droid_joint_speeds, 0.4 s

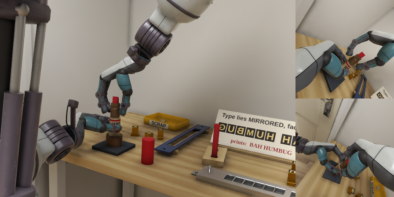R joints 115 2 -143 103 1 -2 106, 517 178 131, -1 0 -100, 15 99 0, 40, tips 21 28 153, 34 88 155, 9 89 155. L joints -20 0 -1 116 -41 -9 125, 510 182 77, 83 -53 -17, -53 -85 1, 27, tips 21 -33 153, 29 -80 155, 5 -81 155. Torso joints 568. Base. Camera -330 -309 366, 90 40 -20, 41 -91 5

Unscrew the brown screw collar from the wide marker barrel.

[-0.05, -0.12, 0.18, 0.31, 1.21, -1.49, 0.46, 0.66, 0.000, 0.000, 0.000, 0.000, 0.000, 0.000, 0.000, 0.000, 0.000, 0.00, 0.00, 0.00, 0.00, 0.00, 0.00, 0.00, 0.90, 0.000, 0.000, 0.000, 0.000, 0.000, 0.000, 0.000, 0.000, 0.000, 0.000, 0.000, 0.000, 0.000]
